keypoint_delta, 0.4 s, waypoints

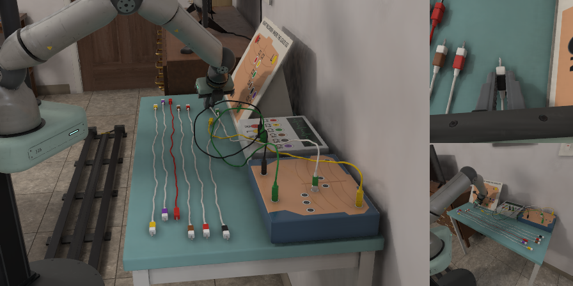R -35 543 1597, -20 78 58, 94 0 33, 11. Base. Camera 567, -1 39 92, 100 3 0

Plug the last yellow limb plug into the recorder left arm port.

R498508501505500501484500494 B500500500
